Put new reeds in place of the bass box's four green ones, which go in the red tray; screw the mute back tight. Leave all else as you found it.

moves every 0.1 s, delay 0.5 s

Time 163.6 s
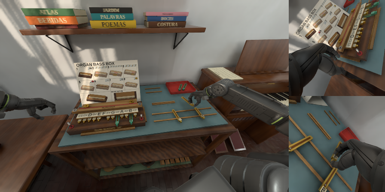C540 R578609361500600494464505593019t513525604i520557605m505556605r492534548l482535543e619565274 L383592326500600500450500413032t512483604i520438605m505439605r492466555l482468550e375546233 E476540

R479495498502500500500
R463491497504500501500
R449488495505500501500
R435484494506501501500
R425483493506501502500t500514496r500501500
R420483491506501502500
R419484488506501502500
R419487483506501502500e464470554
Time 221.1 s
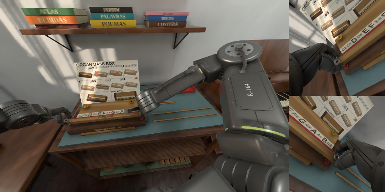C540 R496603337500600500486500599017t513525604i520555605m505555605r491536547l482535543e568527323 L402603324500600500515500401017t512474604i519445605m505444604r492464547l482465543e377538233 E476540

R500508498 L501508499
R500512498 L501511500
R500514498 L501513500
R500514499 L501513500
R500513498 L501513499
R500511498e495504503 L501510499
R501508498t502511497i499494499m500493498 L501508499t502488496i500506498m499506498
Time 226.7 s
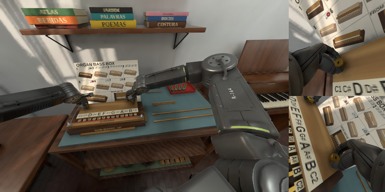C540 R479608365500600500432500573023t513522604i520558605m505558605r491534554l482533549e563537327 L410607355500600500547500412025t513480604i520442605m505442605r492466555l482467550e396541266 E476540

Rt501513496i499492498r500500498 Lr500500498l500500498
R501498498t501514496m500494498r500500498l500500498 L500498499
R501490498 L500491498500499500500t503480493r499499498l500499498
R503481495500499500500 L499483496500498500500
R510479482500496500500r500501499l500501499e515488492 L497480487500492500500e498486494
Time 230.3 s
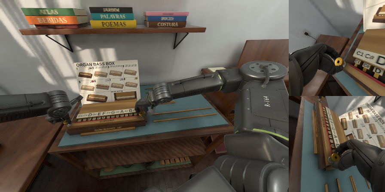C540 R496603337500600500417500556022t512523604i520558605m505558605r492536547l482535542e588539317 L402603324500600500594500466021t513477604i520443605m505444604r492464547l482465542e392526255 E476540

hold
Rt501514496i498490497m500492497
Rt502516495i498488497m500491497
Rt502519494i498487496m500490496
R500499499500503500500 L500500498500503500500
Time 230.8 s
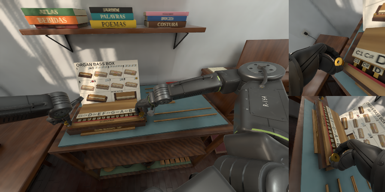C540 R496604337500600500417500556022t512523604i520558605m505558605r492536547l482535542e588540317 L402604324500600500594500466021t513477604i520443605m505444604r492464547l482465542e392527255 E476540

R500499499500522499500t502518494 L500500498500522500500
R500499499500543499500m500490497 L501500498500544500500e475512468
R499499499501558500500 L502500498500559500500e464530455
R499499499501563500500e446480521 L501500498500564500500e464535450
R499499499501564500500e430463516 L501500498500566500500e472533455
R500499500501564499500e418446506 L501500498500566499500
R501499500502562498500e417445495 L501500498501563499500e488519479
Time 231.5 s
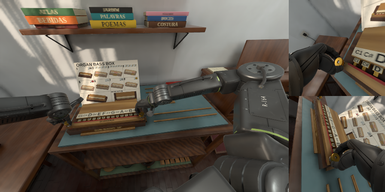C540 R496605337500600500419500558021t512524604i520558605m505558604r492536547l482535542e587540318 L402605324500600500593500463021t513477604i520443605m505444604r492464547l482465542e390527253 E476540

R502498500501559498500e421451486 L501500499502559499500
R502498499501559498500t504520493i499490497m500492497e427459480 L500500499502559499500e495531500
R502499499501561499500t503519495i499491498m500493498e432469477 L501499499501562499500
R502498500501548499500t501509498i499496499m500497499e452483483 L502499499501565499500
Rt499500500i499500500m500501500 L502499499501566499500
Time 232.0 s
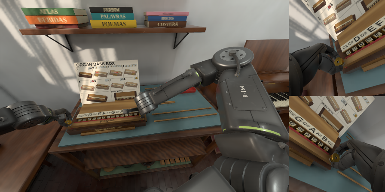C540 R496605337499600498503502600021t511523604i520557605m505557605r492536547l482535542e564529325 L402605323499600498519498402021t512476604i520442605m505442605r492464547l482465542e378538235 E476540

R502499500500500500500t499499500i500501500m500501500 L503499499501558498500
R502499499500482500500i500502500m500502500 L503499498500546499500t503482494m499511496
R502499498500471500500t500500499i500503500m500503500 L503500498500537499500e517502534
R502499498500467500500t500498499i500504500m500504500 L504500498499533500500e521481536
R501500499500459500500i500501500 L503499498499526500500t502490498i500506499m501505499e521472530
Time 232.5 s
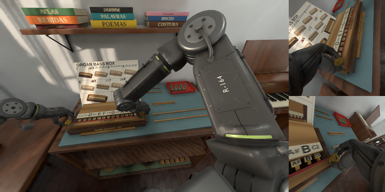C540 R496605337500600499576500565021t512522604i520557605m505556605r492536547l482535542e534512317 L402605324499600499440498420021t512476604i520442605m505442605r492464547l482465542e377549236 E476540

R501500499499447501500t500498500e541502505 Lt500499500i500499500m501499500
R501500498499436501500t501498500i500500501m500501500r500500501l500499501e569521515 L501499498500493501500t501499499i500497500m501497500e501486498
R501499497499430501500i500501500r500498505l500498504e593545519 L501500498500466501500t501499499i500497500m500497500
R501499498500429502500i500502500m500501500r500499504l500499503e602564513 L501500498500444501500t501500500i500497500m500497500e476497455
R502499499500429502500t501499501r500498504l501499505e597572501 L501499498500433500500t501501500i500497500m500497500
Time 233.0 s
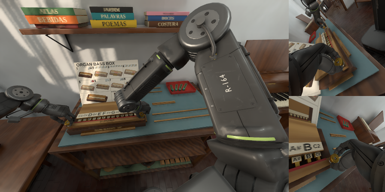C540 R497605337501600500565500576028t511519604i520560605m505560605r492536547l482535542e536509316 L402605324501600500400501490021t511478604i519444605m504444604r492464547l482465542e383551251 E476540

R502499501501432502500r500498503e577564491 L501497499501433500500t501503500i500497500m500497500
R503499502501436502500r500499503l501500503 L501497500502438499500t500502500m500498500
R502500502500441502500 L502498500502443499500
R500499502500449503500l500500501e514513495 L501499499502450499500t500502500r500501503l500501503e517450501
R499498502500455503500r500501501e507518500 L501498498502456499500t501502500e517460506
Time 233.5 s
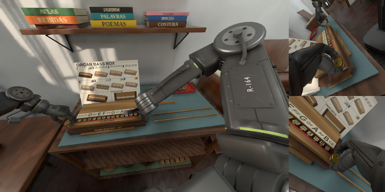C540 R496605336501600498476502597033t512516604i520562605m505562605r492534551l481533545e566520321 L402605323499600499405499469027t511480604i519441605m505440605r492464547l482465542e382544247 E476540

R500498501500459502500 L502498498501460499500r500502506l500502505e509482505
R501499500499455501500 L502499499501457500500r500501503l500501502e498508503
R500499499499446501500 L501499500501447501500l500500501e492528508
R499499499499436501500 L499499501501438501500r500500502l501500501e496532520
R499499499499430501500 L499498501502432501500
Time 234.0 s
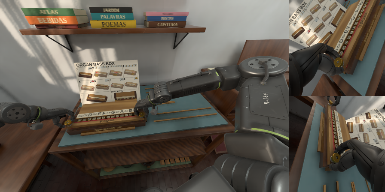C540 R496605337502600500406502535034t512516605i520563605m505563605r492533554l482533549e587536317 L402605324499600499469499405032t512482604i519438605m505437605r492464547l482465543e381530236 E476540

R499499499499439501500t500506500i500496500m500496500 L500499500501431501500e524497547
R500499499499463501500t500511500i500490500m500490500 L502499499500431501500r500500502l500500501e543474556
Rt500503499i500499500m500499500 L502499498499431501500l500500502e559461559
Rt501509498i500497500m500497499r500500499l500500499 L501497498499431501500e566465556
R501500499t501518495i499493498m500493497r500500497l500500498 L501496499500441502500t500496500i501504500m500504500e558478544
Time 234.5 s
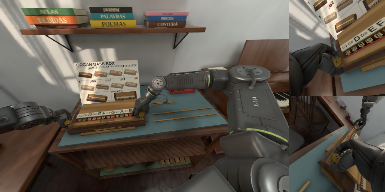C540 R497605337502600500408502460034t512516605i520563605m505563605r492534555l482533550e583544322 L402605323500600499542499409034t513484604i519437605m505437605r492466552l482467547e381532239 E476540

Rt502521493i499490497m500489496 L501496500500464501500t500490500i501510500m500510500e536491527
R499500498500512500500r500500498l501500498 Lt500499500i500501500m501500500
R499500498500535499500t502514496i499493498m499490497r500500498l501501498 Lt501493498i499503499m500502499r500500499l500500499
R500499498501556499500r500500498e537492482 Lt502484496i498507498m500505498r500500497l500500498
R501499499501567500500t501516496r500500498l500500498 L500500499500501500500t502479494i499510497m500509497l501500498
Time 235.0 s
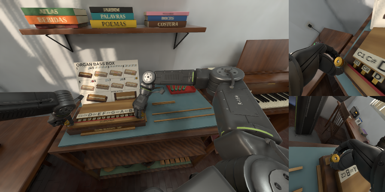C540 R496605337500600500442500418025t513521604i520559605m505559605r492534555l482533550e573547326 L402606323501600500600499492034t513484604i519437605m505437605r492466555l482467550e399523261 E476540

R501499499501568501500t501518494i499492498m500490497r500500498l500500498e531481479 L500500499500509500500l501500498
R500499499500563502500t501519494i499490498m500488496r500500498 L499500499500526500500t502479493i499512497m500509497r500500498l501500498
R500500499500558501500t501519493i498489497m500487495r499501498l500501498 L499499499500541500500t502482495i499510498m499507498r500500498
R500500499500557501500i498489497 L500500499500551500500t502484495i499509498m499505499r500500498l500500498e464503468
R500500499501558500500e493499504 L501500499500556500500t502481494i498509497m500506498r500500498l500500498e449521459
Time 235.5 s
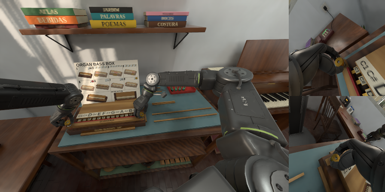C540 R496605337502600500418502443022t513523604i520557605m505558605r492534551l483534546e579546323 L402605323500600500597500524024t513479604i520442605m505443604r492466554l482467549e407520267 E476540

R500499500501561500500 L501500499501559500500t502479493i498511497m500507498r500500498e440540450
R500499501502566500500r500501499l500501499 L501500499501563499500m500508497r500500498l500499498e441553443
R500499500502569500500e446484522 L501499499501566500500r500499498e453548444
R501500500502571500500e426463518 L501500499501568500500t503481494i499513497e467538451
R502499500502569499500e415447508 L501499499501567500500
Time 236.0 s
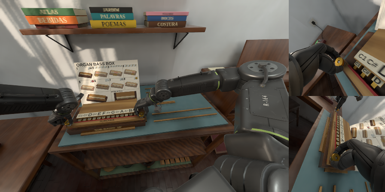C540 R496605337502600499404502527021t513525604i520558605m505559605r492534548l482534544e588538317 L402605324500600500600500490022t512478604i520443605m505444604r492466551l483467546e401518261 E476540

R503499500502565498500e413443496 L501499499501563499500e488518476
R503499500501561498500e417449485 L502499499502559499500r499499499l500499500
R503499500501560498500e422457477 L502499499502558499500e495530498
R503498500501561498500t498519493m500488496r500501500e432470476 L503499499501558499500
R503498499501548499500 L503499499501562499500
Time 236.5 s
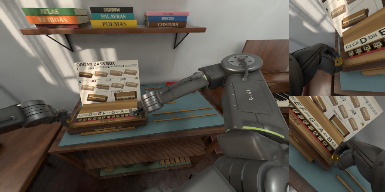C540 R496605337500600498479502598021t513524604i520557605m505559605r491536547l482535542e572533324 L402605324500600498541499409021t512476604i520442605m505443604r492466548l482466543e380536238 E476540

R502498499501528499500t497521493m499490497 L503500499500565499500
L504499498501560498500e514517541
R503499498 L504499497500549498500e516509538
L504499497500538499500e516502534
L504500497500533500500e518492534
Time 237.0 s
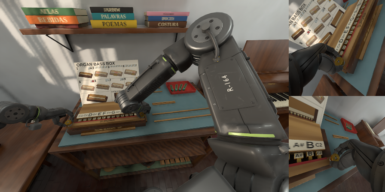C540 R496605337500600499562501579021t515523604i520557605m505557604r491536547l482535542e538512318 L402605324499600499459499409021t512476604i520442606m505443604r491465547l482465543e376546233 E476540

L504499497500529500500e521476532
L503499497500519500500e517477524
L502498497500509501500
Lt505479493i498510497r500499500
hold
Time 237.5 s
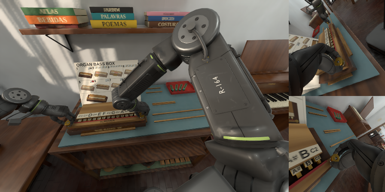C540 R496605337500600500585500553021t513523604i520556605m505557605r492536547l482535542e532512316 L402605323500600500403500477021t511477604i520443606m505443604r491465547l482465543e381552247 E476540

hold
Rt499515495i499494498m500493497 L502499497t504485496i499507498m500505498
R503499498500495500500t500505499i500498499m500498499 L502499497499496500500t501496499i500502499m500502499
R503499498500474500500t500499500i500501500m500501500e509494497 L501500497499476500500t500501500i500499500m500499500
R503499499500451500500t499499500i500501500m500501500 L501500497500454500500t500501500i500499500m500499500e479500463
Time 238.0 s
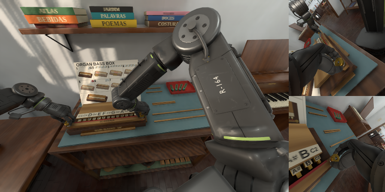C540 R496605336500600500585500553021t513523604i520556605m505557605r492536547l482535542e532511316 L402605323500600501400500503021t510478604i520444605m505444604r491465547l482465543e387545254 E476540

R502499498499435500500t498499500i500502500m500502500e538492500 L501499497500438500500t501501500i500498500m500498500
R501500498499429500500t498499499i500503500m500503500e564512513 L501498499501433500500t501502500i500498500m500499500e481490453
R500500499499432501500t499497499i500505500m500504500r500500501l500500501e582534520 L501499501501435499500t501505500i500495500m500497500r500501501l500500501
R500501499500437501500t500496500i500505500r500498503l500499503e590550519 L502499501502440499500t501504500i500496500m500498500r500501504
R500499500501444501500t500498500r500498506l501498505e583554510 L502499500502446499500t501502500i500497500m501497500r500501503l500502504
R502499500501451501500i500500501r500499503l500499503e571551501 L502498498502454499500t501501500i500499500m501500500r500502503l500501503e518452505
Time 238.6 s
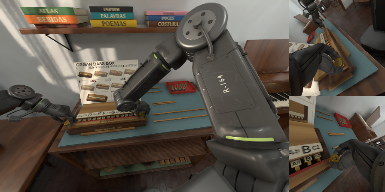C540 R497605337500600500568500573025t515519605i520557605m505558605r492536547l482535542e535509315 L402605323499600499402499478025t510480604i520442605m504442604r491464547l482465543e383544249 E476540

R502498500501456502500r500500502l501498503e558545495 L502497498501459499500i500501500r500502503e514469507
R501498500501459502500r500500502l500499502e548540492 L502498498501462499500r500501503l500500501e504493504
R501499500501455501500i500499500l501499502e540536489 L501499500501457500500l500500501e495515503
R501500500500448501500r500500502 L500499500501450501500t501500500r500500502l500500501e492530508
R501499501500443501500l500500501e519513492 L499498501501445501500l500500501e496530517
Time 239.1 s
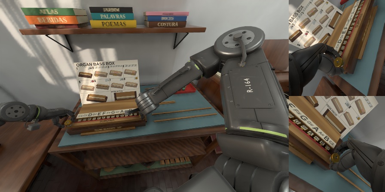C540 R496605336501600498477502597034t513516604i520564605m505562605r492535550l482534545e566522321 L402606324499600499462498408035t511484604i520437605m505437605r491465550l482466545e380532236 E476540

R500497502501442503500r500500501 L499498500501445501500r500499501l501500501
R500497502501443503500 L500499500501446501500r500499501l501501502e517500537
R501498502500440503500r500499501l500500501 L501500499500442500500l500500501e531482546
R500498501500434502500 L502500499499437500500l500500501e547468554
R500499499499429502500 L501500499499433501500l500500501e562462557
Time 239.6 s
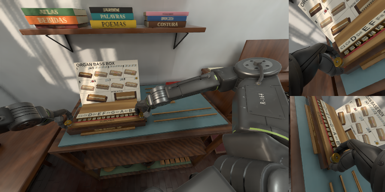C540 R496606336503600498420503559033t513516604i520562606m505562605r492534554l482532549e586538318 L402605323500600499527499404034t512484604i520437605m505437605r491467554l481466548e381530238 E476540

R499499499499429502500i500497500m501499501 L500498499499433502500t500499500i500502500m500501500e567469553
R500499499499448502500t499506501i500494500m501493501 L500497499500450502500t500494500i500508500m500506500e550483537
R500498499500472502500t499511501i500494500m500489500 L501496499500473501500t500489500i500510500m500511500
R500498498i500494499m500494499 L501498498t500495500i500502500m500502500r500500499l501500499
Rt500502499i500497499 Lt501489497i499505498m500503498r500500498l501500498
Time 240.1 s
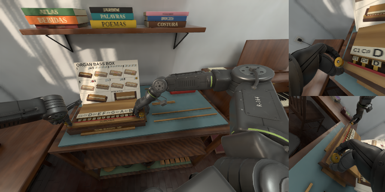C540 R497605337503600500404502473033t513516604i520562606m505563605r492534555l482532550e584543320 L402605324502600500592499460034t513484604i520438605m505437605r492466556l482467550e389529253 E476540

R500500498500500500500t501511496i499494498m500493497r500500499l500501499 L501499499500501500500t502481494i498509497m499506497r500500497
R500500499500502500500t502518494i499492498m499491496r500500497l501500498 L500499499500503500500t502480494i498511497m499508497l500500498
R501499499500521499500l501500498 L499499498500520500500t502480493i498513496m500510497r500500498l500500498
R501499499501544499500t501517495m500491497r500500497l501500498 L499499498500542500500t502480493r500500498
R501499499501562500500t501517495i498492498l501500498e540491480 L500499498500560499500t502479493i499513496r500500498l501500498e459504463
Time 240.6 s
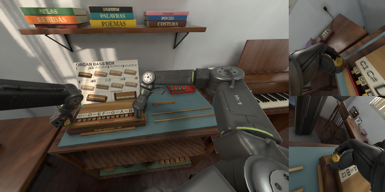C540 R496605337500600500442500418024t512521606i520557606m505557607r492533555l482532550e573547326 L402605323500600500597500524024t513480605i520443606m506443606r492466555l482467550e408520267 E476540

R500499499501569500500t502518494i498491497m500489496r500500498l500500498 L501500499500567499500r500500498e441526451
R500499499500567501500t503520494i498489497m499487495r500500498l500500498 L501499499500564499500e436544445
R500499499500561502500t503521493m499486495r500500498l500500498e518489486 L501499499501559500500m499509497r500500498l500500498e445551446
R501499499500557501500r500500498e512506493 L501499499501556500500e460543451
R501499499501560501500r500501498l500501498e503516501 L501499499501559500500
